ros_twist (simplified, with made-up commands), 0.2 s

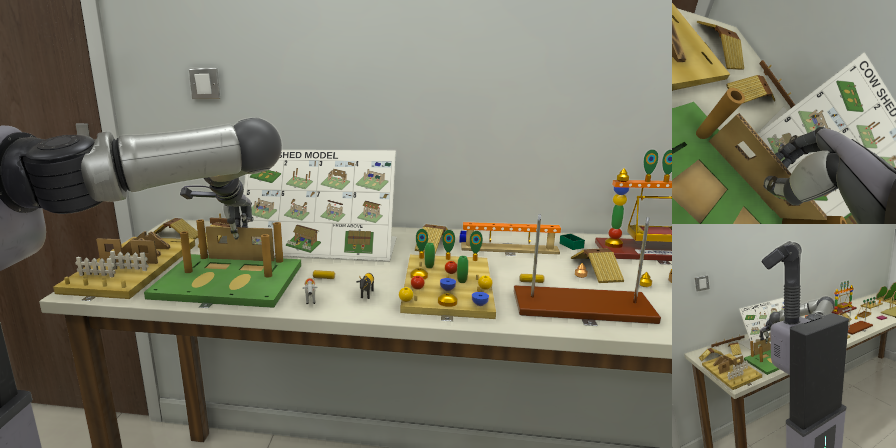R 541 -223 868, 1 -2 -100, 100 -1 1, 17, tips 12 25 104, 20 54 105, 5 54 105, -8 34 55. Base. Camera -631 -712 1296, 93 20 -32, 20 -98 -3

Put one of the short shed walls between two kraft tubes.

twist: {linear: {x: -0.001, y: 0.000, z: 0.026}, angular: {x: 0.00, y: 0.00, z: 0.00}}
gripper: {position: 0.017}
thumb: {thumb_x: 0.000, thumb_y: 0.000, thumb_z: 0.000}
index: {index_x: 0.000, index_y: 0.000, index_z: 0.000}
middle: {middle_x: 0.000, middle_y: 0.000, middle_z: 0.000}
ring: {ring_x: 0.000, ring_y: 0.000, ring_z: 0.000}
cmd_vel: {linear: {x: 0.000, y: 0.000}, angular: {z: 0.00}}
